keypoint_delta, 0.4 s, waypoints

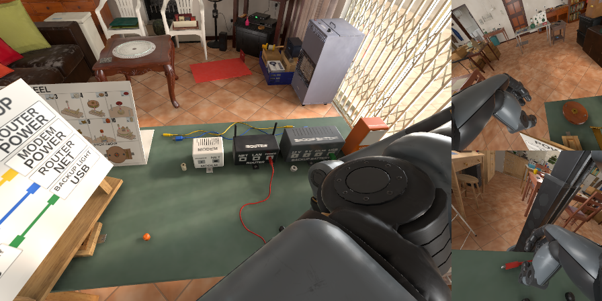R 272 583 136, 27 96 -8, -37 3 -93, 11, tips 17 27 108, 26 65 109, 6 43 75, -13 40 67. L -564 115 28, -4 96 29, 91 -9 41, 30, tips 17 -23 123, 26 -70 124, 6 -70 124, -15 -70 121. Base. Head -35 50. Camera 613, 0 77 64, 100 0 0

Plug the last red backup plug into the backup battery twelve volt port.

R508539498501500510502500500t500500500i500500500m500500500r500500500 L500500500504500503496501499t500500500i500500500m500501500r500500500 B500500500 E501499
